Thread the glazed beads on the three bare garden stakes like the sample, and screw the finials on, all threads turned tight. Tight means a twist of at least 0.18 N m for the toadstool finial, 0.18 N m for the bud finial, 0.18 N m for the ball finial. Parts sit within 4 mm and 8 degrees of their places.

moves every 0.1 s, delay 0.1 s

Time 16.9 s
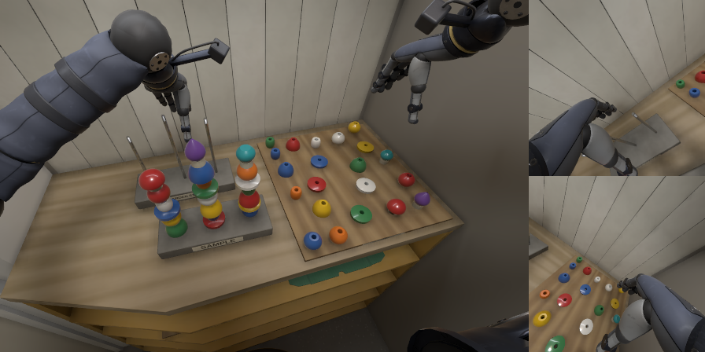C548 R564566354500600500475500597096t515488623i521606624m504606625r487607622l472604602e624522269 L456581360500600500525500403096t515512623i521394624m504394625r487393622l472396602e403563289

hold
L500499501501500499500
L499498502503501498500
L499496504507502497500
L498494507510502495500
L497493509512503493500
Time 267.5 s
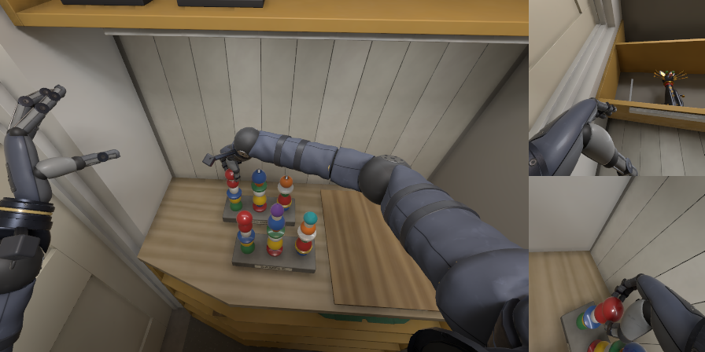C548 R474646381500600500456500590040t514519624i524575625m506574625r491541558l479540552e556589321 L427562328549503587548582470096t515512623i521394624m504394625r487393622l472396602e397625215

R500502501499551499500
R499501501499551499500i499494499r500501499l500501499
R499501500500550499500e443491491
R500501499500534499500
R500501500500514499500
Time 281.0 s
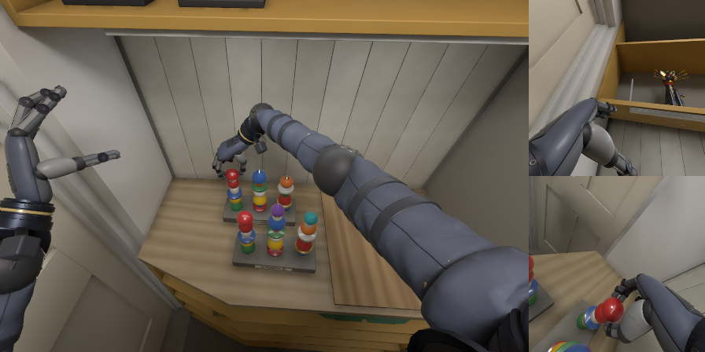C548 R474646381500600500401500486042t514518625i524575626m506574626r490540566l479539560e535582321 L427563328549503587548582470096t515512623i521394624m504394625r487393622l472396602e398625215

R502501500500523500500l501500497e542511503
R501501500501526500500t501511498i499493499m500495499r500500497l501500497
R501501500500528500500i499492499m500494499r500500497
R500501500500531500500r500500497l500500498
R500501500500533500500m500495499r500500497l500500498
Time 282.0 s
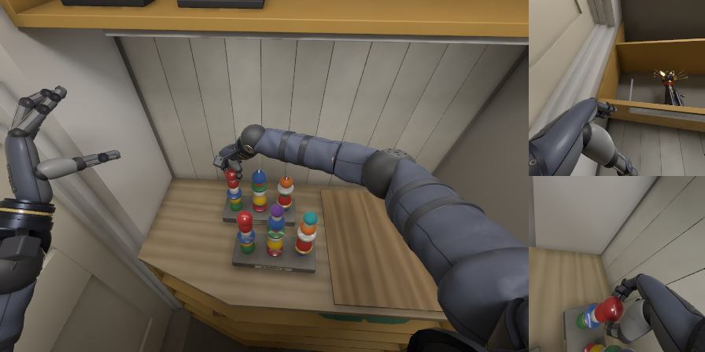C548 R474647381500600500438500579040t515519624i524575625m506574625r490541558l479540552e558586322 L427563328549503587548582470096t515512623i521394624m504394625r487393622l472396602e397625215

R500501500500549500500
R500501500500551499500
R500501500500551499500r500501499l500501499
R500501501500551499500
R500501500499542499500
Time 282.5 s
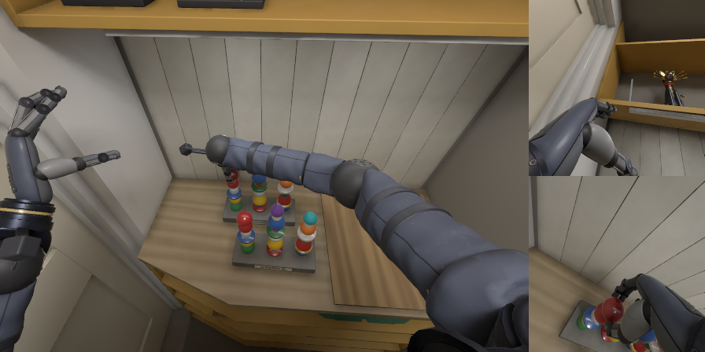C547 R474647381499600501533500595040t514518624i524574625m506573625r490542556l478542551e535590318 L427563328549503587548582470096t515512623i521394624m504394625r487393622l472396602e398625215

R500501500499522499500
Rt504513498m500497499
hold
hold
R500500501500499500500t502507500i500497500m500498500
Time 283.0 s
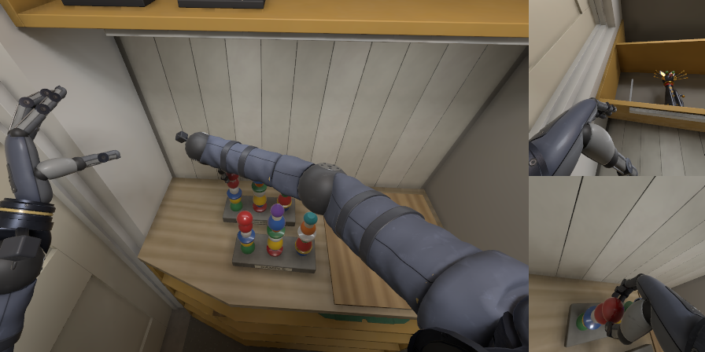C547 R474647381500600500558500581040t514518624i523574625m506573625r490542556l478542551e527589317 L427562328549503587548582470096t515512623i521394624m504394625r487393622l472396602e397625215

R500500501500494500500t499501500i500499500m500500501e508498505
R500500501499477500500t499499500i500501500m500502500
R501500502499459500500t499498500i500503500m500503500
R502501501499451500500t500497500i500504500m500504500
R502500500499449500500m500503500e547496507
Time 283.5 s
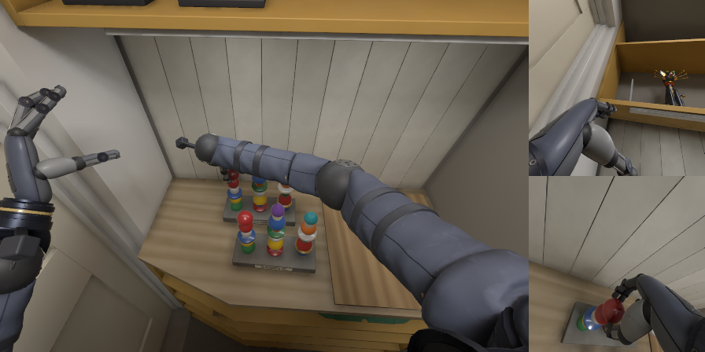C548 R474646381500600500528499596044t514516624i524576625m506575625r490542556l478542551e539589319 L427562328549503587548582470096t515512623i521394624m504394625r487393622l472396602e398625215

R500499500499449500500
R499499500499451501500m500502500r500498503l500499501
R499499500500457501500t501500500i500501500r500498506l501498505e520488504
R500499501500463501500r500498506l500498504
R500499502499466501500r500500503l501498506
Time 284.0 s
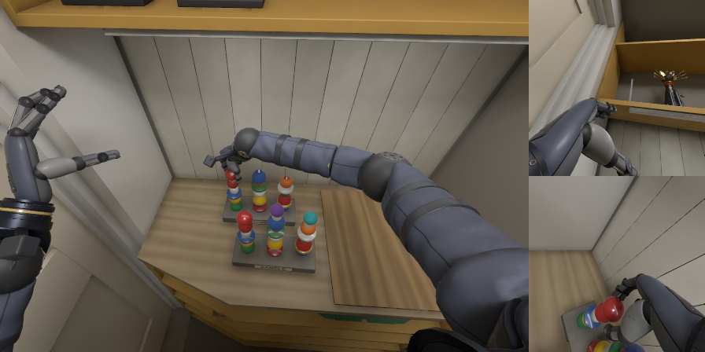C548 R474647381501600500441500581050t514514624i524579625m506579625r490541559l478541552e558586322 L427562328549503587548582470096t515512623i521394624m504394625r487393622l472396602e397625215

R500499501499466501500r500500502
R499499501500466501500r500500502l501500504
R499500500500467500500r500500502l500500502
R499500500500471500500r500500502
R499500500501477500500r500500502
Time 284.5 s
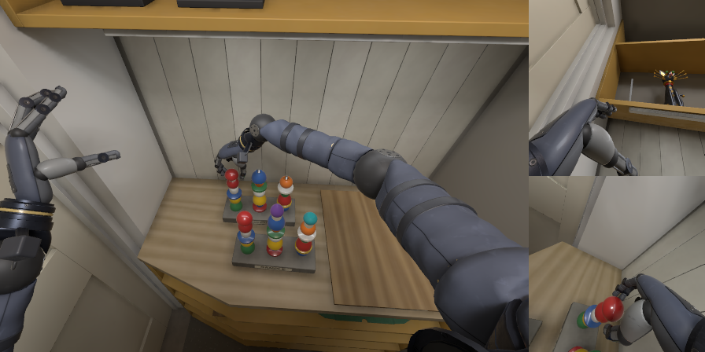C548 R474647381501600499404501529050t514514624i524579625m506579625r490540564l479539559e553586322 L427563328549503587548582470096t515512623i521394624m504394625r487393622l472396602e397625215

R500500500501480500500
R500499500500481500500
R500499500500481500500
R500500500500486500500
R500500499500494500500
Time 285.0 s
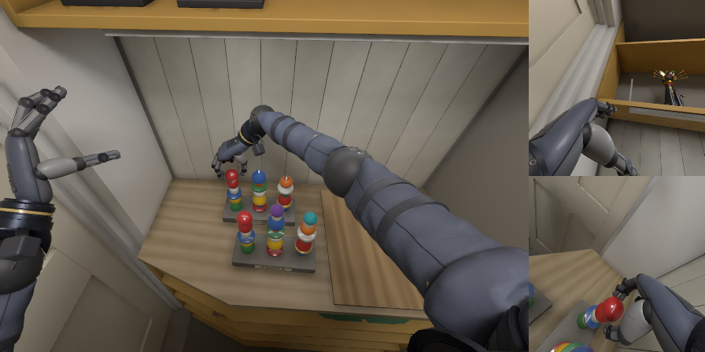C548 R473646381500600500401500487050t514514624i524579625m506579625r490540566l478539560e532581321 L427563328549503587548582470096t515512623i521394624m504394625r487393622l472396602e397625215

hold
hold
hold
hold
Rt501505500i500495500m500495500
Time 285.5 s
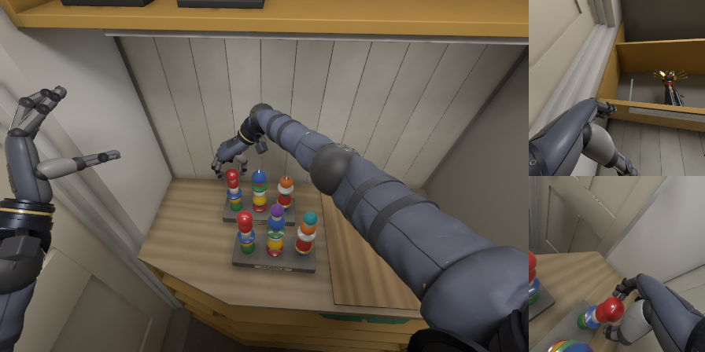C548 R473646381500600500401500484050t514514624i524579625m506579625r490540566l478539560e532581321 L427562328549503587548582470096t515512623i521394624m504394625r487393622l472396602e397625215

R499500500500502500500t501508500i500491500m500492500
R500500500500503500500t501505500i500498500m500498500r500500499
R501500501500505500500t501509499i500498500m500498499r500500497l501501498
R501500501500514500500t501511498i499496499m500497498
R501501500500523500500m500496499r500500497l501500497e544510504
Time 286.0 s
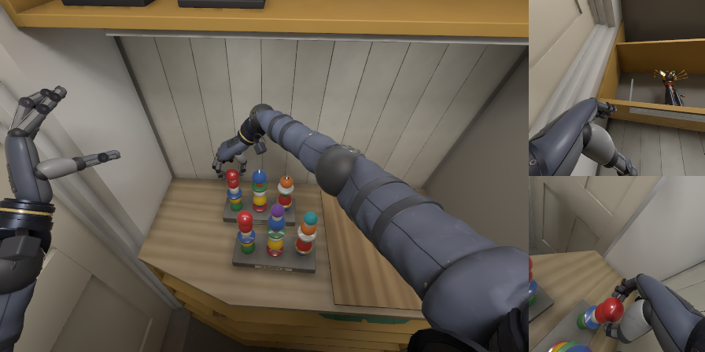C548 R474646381500600500401500489042t515518624i524576625m506575625r490540565l479539559e536582321 L427563328549503587548582470096t515512623i521394624m504394625r487393622l472396602e398625215

R501500500500526500500t500511498i499493499m500495499r500500497l500500498
R500500500500518500500l500500498
Rr500500497l500500498
Rl501501498
Rr500501497l501501498
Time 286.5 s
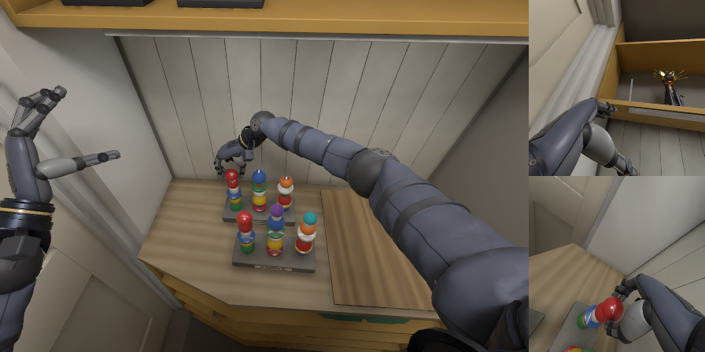C548 R474646381500600500402500521040t515520624i524575625m506574625r490540561l479540555e551585322 L427562328549503587548582470096t515512623i521394624m504394625r487393622l472396602e397625215

R500500500500501500500t501512498i499493499l500501498
R500501500500506500500t502519496i499490498m500492498l500500498
R500501500500512500500t502520496r500501498l500501498
R500501500500515500500t502521496i499489498m500491498
R500502500500516500500r499501499l500501499
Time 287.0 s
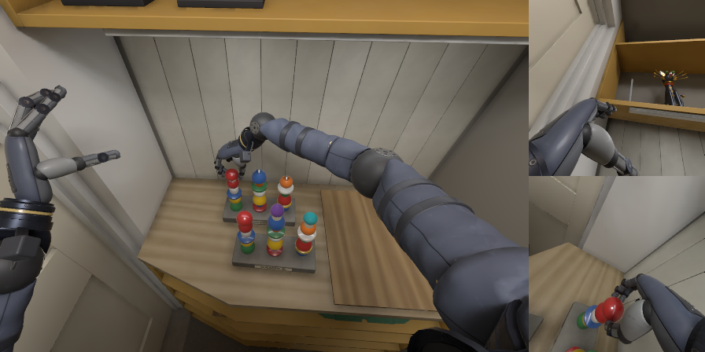C548 R474647381500600500405500530039t514520624i524575625m506573625r490541557l479541552e553585322 L427562328549503587548582470096t515512623i521394624m504394625r487393622l472396602e397625215

R500502500500521500500
R500502500500527500500r499502499
R500502500500520500500
R500501500500508500500
R500501501500502500500
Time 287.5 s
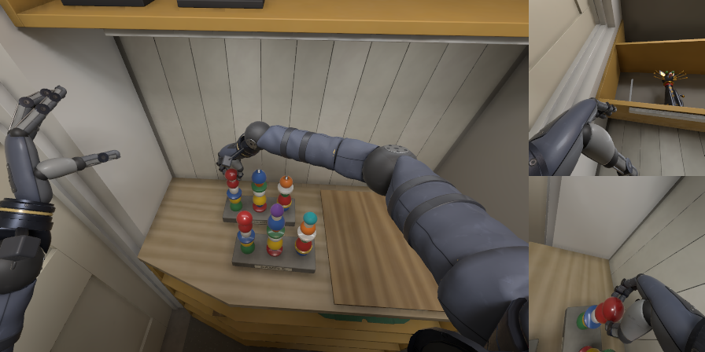C547 R474647381500600500423500563039t514520624i525574625m506573625r490543556l478542551e558584323 L427562328549503587548582470096t515512623i521394624m504394625r487393622l472396602e397625215

Rt504521495i498489498
R500502501500501500500
R500502500500511500500
R500502500500524499500
R500502500500530499500e493500500
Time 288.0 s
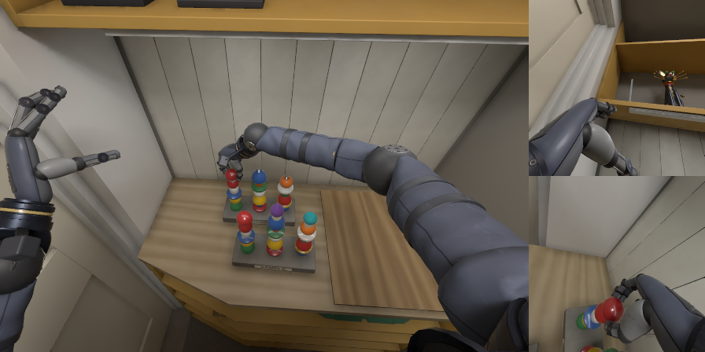C547 R474647381500600500429500570039t515520624i524574625m506573625r489543556l478542551e558584323 L427562328549503587548582470096t515512623i521394624m504394625r487393622l472396602e397625215

R500502500500531500500
R500501500500522500500
hold
hold
R500501501
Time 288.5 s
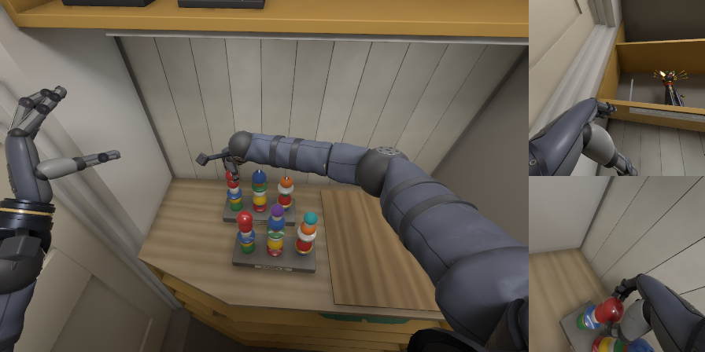C547 R474647381500600500463500593039t514520624i524574625m506573625r489543556l478542551e555585323 L427563328549503587548582470096t515512623i521394624m504394625r487393622l472396602e398625215

R500501501500501500500
R499502501500511500500
R499502500500523500500
R500501500500520500500
Rt505521495m500492498
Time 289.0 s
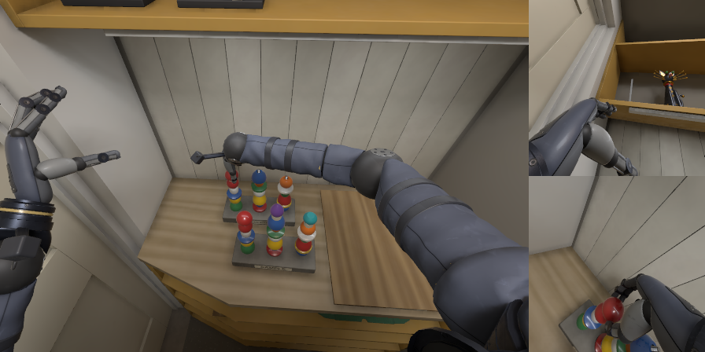C547 R474647381499600500479500598039t514519624i524574625m506573625r489543556l478542551e551586322 L427562328549503587548582470096t515512623i521394624m504394625r487393622l472396602e397625215

R500501501500502499500
hold
hold
R499502500500514500500e488499500
R499502500500525500500
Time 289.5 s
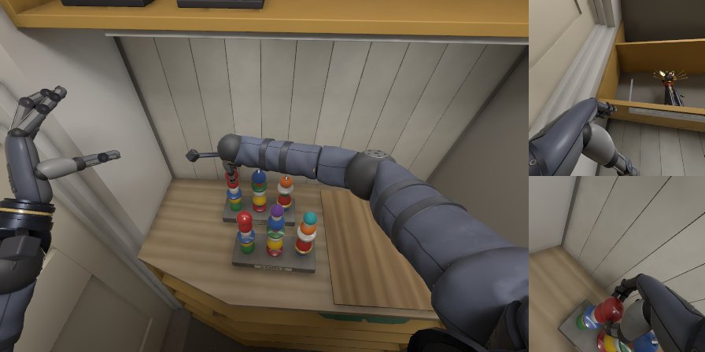C547 R474647381500600500487500599039t516519624i524574625m506573625r489543556l478542551e550586322 L427562328549503587548582470096t515512623i521394624m504394625r487393622l472396602e397625215

R499501500500518500500
hold
hold
hold
R500501501500514500500
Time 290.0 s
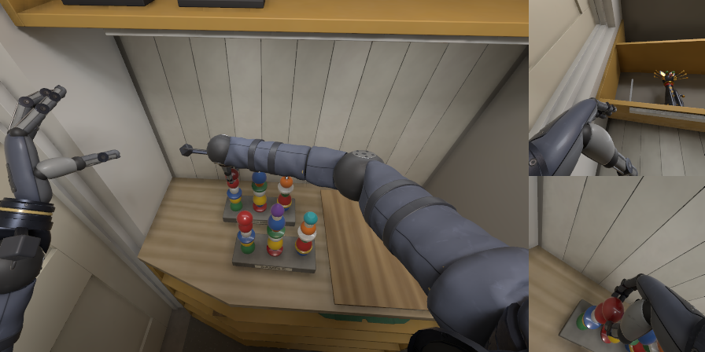C547 R474647381500600500511500599039t514519624i524574625m506573625r489543556l478542551e544586322 L427562328549503587548582470096t515512623i521394624m504394625r487393622l472396602e397625215

R499501500500526500500
R499501500500519499500
hold
hold
hold
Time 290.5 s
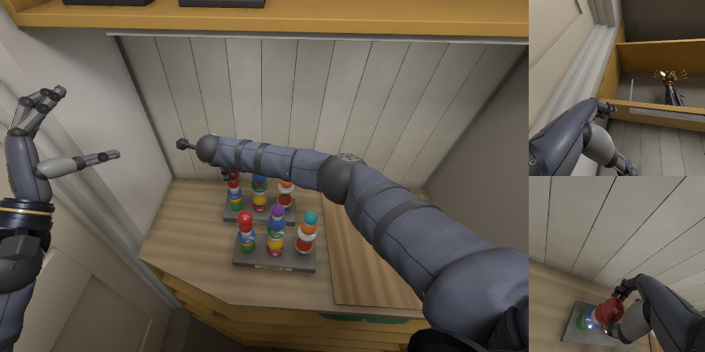C547 R474647381500600500535500594039t513519624i524574625m506573625r489543556l478542551e537586320 L427562328549503587548582470096t515512623i521394624m504394625r487393622l472396602e398625215

R500501501500514500500t507521495
R500501501500526500500
R500501500500519500500
hold
hold
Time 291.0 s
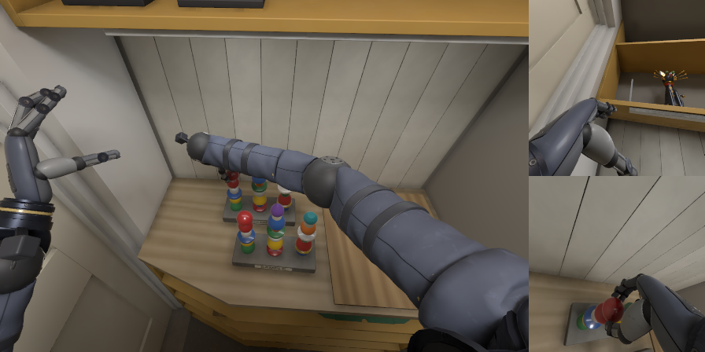C547 R474647381500600500556500583039t514519624i524574625m506573625r489543556l478542551e529586318 L427562328549503587548582470096t515512623i521394624m504394625r487393622l472396602e398625215

hold
R500501501500514500500
R499501501500526500500
R499501501500519500500
R500501500500507500500t509522495i497490498
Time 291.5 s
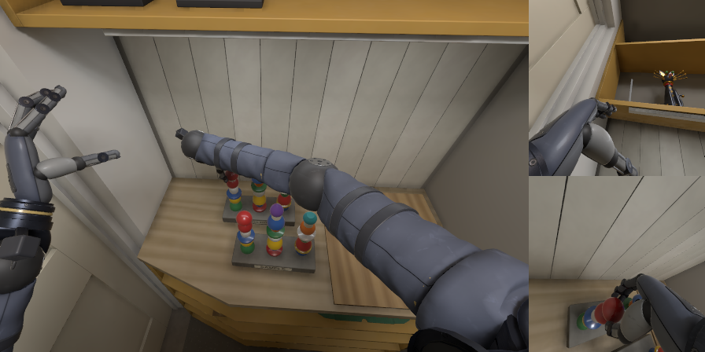C547 R473647381500600500570500571039t513519624i524574625m507573625r489543556l478542551e520585316 L427562328549503587548582470096t515512623i521394624m504394625r487393622l472396602e397625215

R501501500500502500500
hold
R500501501500502500500
R500501501500508500500
R500501501500512500500
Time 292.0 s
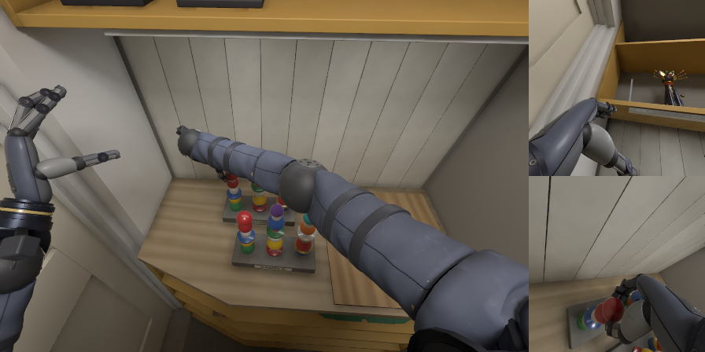C547 R473647381500600500575500566039t514519624i524574625m506573625r489543556l478542551e517584314 L427562328549503587548582470096t515512623i521394624m504394625r487393622l472396602e397625215

R500501501500509500500
hold
Rt511522495m499492498
hold
Rt509516497i499492498m500494498
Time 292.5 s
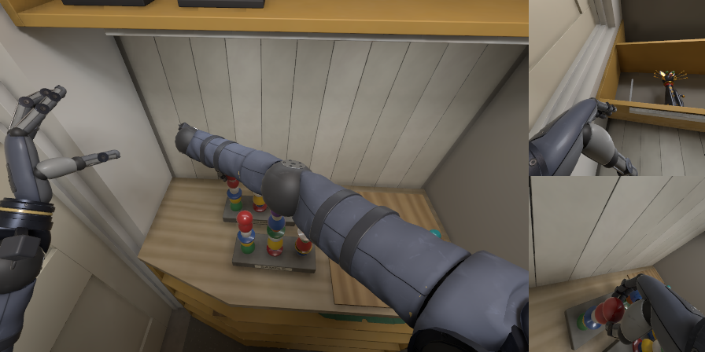C547 R473647381500600500582500558039t513519624i524574625m506573625r489543556l478542551e510582311 L427562328549503587548582470096t515512623i521394624m504394625r487393622l472396602e397625215

R500501500500500500500t503506500i500497500m500498500
R500500501500498500500t500499500i500501500m501501500
R500500501500489500500t500498500i500502500m500502500
R501500501500479500500t500497500i499503500m500503500e540508519
R502500501499475500500t500496500i500504500m500504500
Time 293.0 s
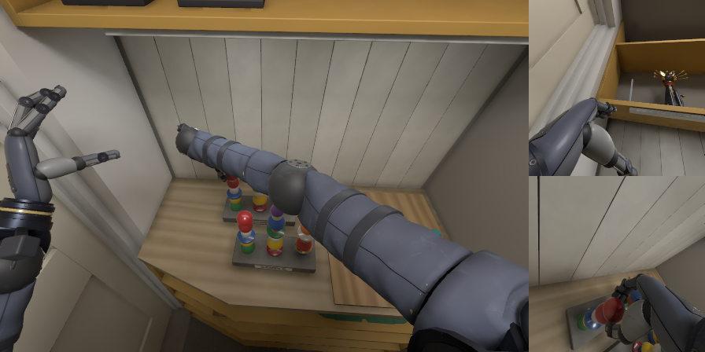C547 R473647381500600500577500564043t513517624i524576625m506575625r489543556l478542551e516584313 L427562328549503587548582470096t515512623i521394624m504394625r487393622l472396602e398625215

R502500500499470500500i500503500
R500499500500462500500i500501500
R500499500500457501500t501499500r500499502l500500502
R501499500500455501500t502500500i500501500r500498506l500499504e548497509
R501500500500455500500i500501500r500499504
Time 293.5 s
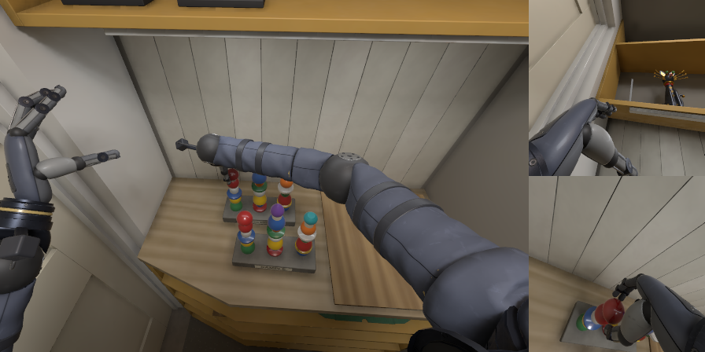C548 R474646381500600500523500597050t513514624i524579625m506579625r490543556l478542551e540586321 L427562328549503587548582470096t515512623i521394624m504394625r487393622l472396602e397625215

R500499501499455500500r501497504l501498505
R500500501499457501500r501498504
R499499501500460501500l500500502e519491503
R499499501500462501500r500500502l500500502
R500498502500465501500r500500502e504493502
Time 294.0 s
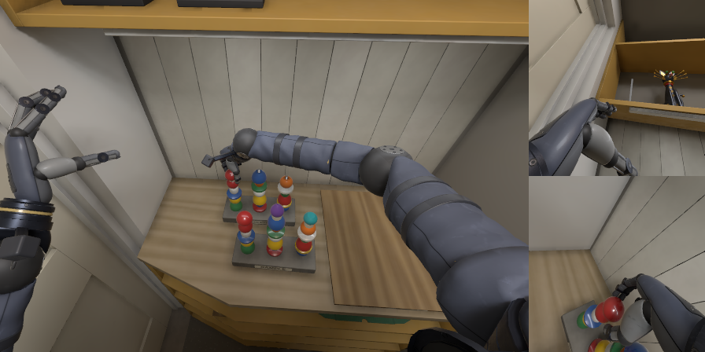C548 R474647380501600500443501582051t515514624i524580625m506579625r491539564l478540558e557583323 L427562328549503587548582470096t515512623i521394624m504394625r487393622l472396602e397625215

R500499502500467501500r499501502l501499502
R500499502500468500500
R499500500500467500500
R499500500500466500500
R499501499500475501500
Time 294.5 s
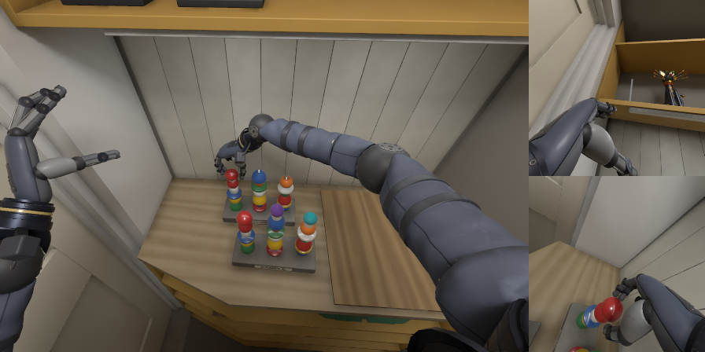C548 R474646381501600500405501532051t515514624i524580625m506579625r490540566l479539560e554583323 L427562328549503587548582470096t515512623i521394624m504394625r487393622l472396602e397625215

R499500499500489501500
hold
hold
Rt500501500i500499500m500499500
R500500500500501500500t500509500i500491500m500491500
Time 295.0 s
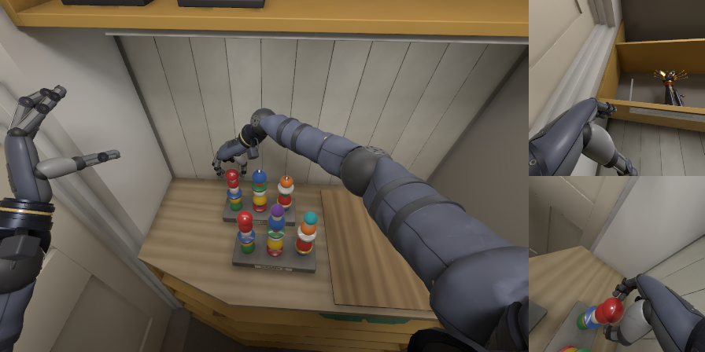C548 R473646381500600500400500510051t515514624i524580625m506579625r490540566l479539560e547584322 L427562328549503587548582470096t515512623i521394624m504394625r487393622l472396602e397625215

R499499500500502500500t501502500i500498500m500498500
R500500500500503500500t501507500i500497500m500497500r500500499l500500499
R501500500500503500500t501514498i499496499m500496498r500500497l500500497
R500500499500503500500t502521496i499491499m500492498
R499501499500503500500r500500497l501500497
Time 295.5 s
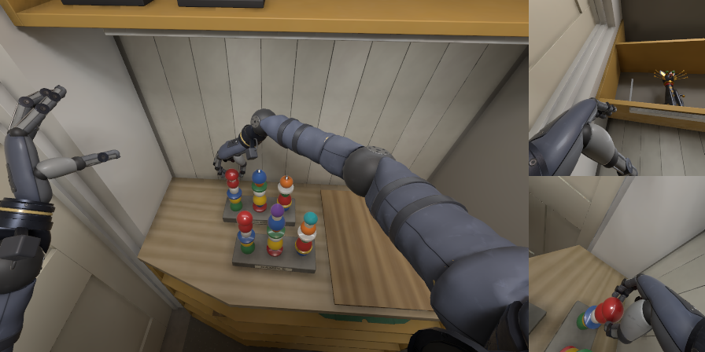C548 R474646381500600500401500514041t515519624i524576625m506575625r490540565l479539559e549584322 L427562328549503587548582470096t515512623i521394624m504394625r487393622l472396602e397625215

R499501500500504500500t503520495i499489498m500490497r500500497l501501497
R499502500500505500500t503520496i499489498
R499502500500510500500r500500497l500501498
R500502500500515500500t505520496m499491498r500501497l500500498
R500502500500511500500
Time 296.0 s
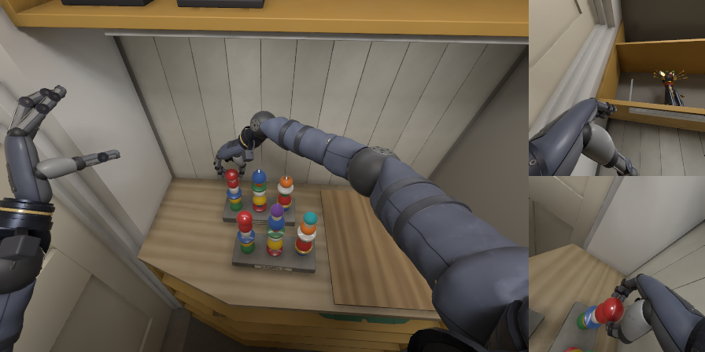C547 R473646381500600500403500524039t512520624i524574625m507573625r490540560l479540555e552584323 L427562328549503587548582470096t515512623i521394624m504394625r487393622l472396602e397625215

Rt509521496r500501498l500501498
hold
Rt511521496r500501498l500501498
R500501501500503500500e503496501
R500502501500515500500t512521495r500501499
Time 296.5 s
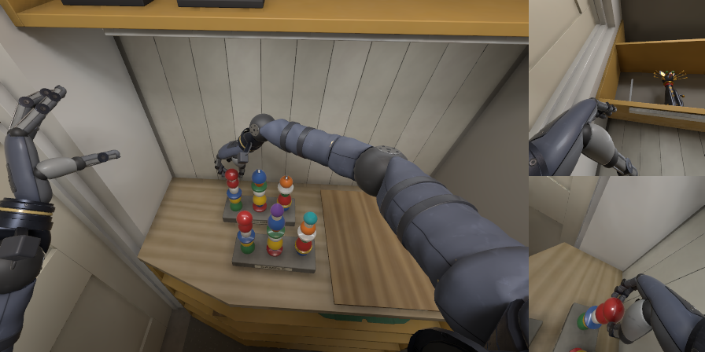C547 R473646381500600500406500533039t510520624i524574625m506574625r490541557l478541551e554584323 L427562328549503587548582470096t515512623i521394624m504394625r487393622l472396602e397625215

R500502501500525500500
R500501500500518500500
R500501501500507500500t513521495r499501499
hold
Rt515521495i497491498
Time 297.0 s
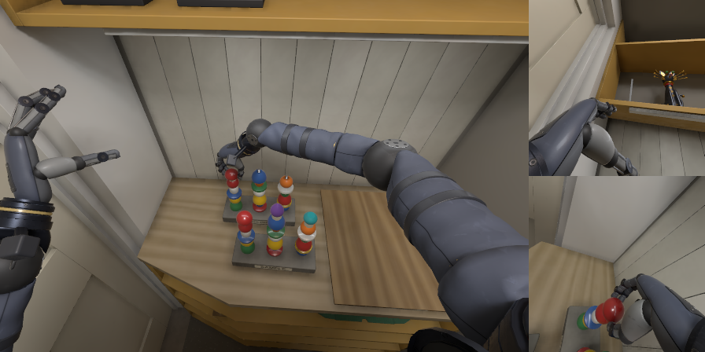C548 R473646381500600500416500554039t510520624i525573625m506574625r490542556l478541551e557581324 L427562328549503587548582470096t515512623i521394624m504394625r487393622l472396602e397625215

R500501501500504500500
R500502501500516500500
R500501501500525500500
R500501501500519500500
hold
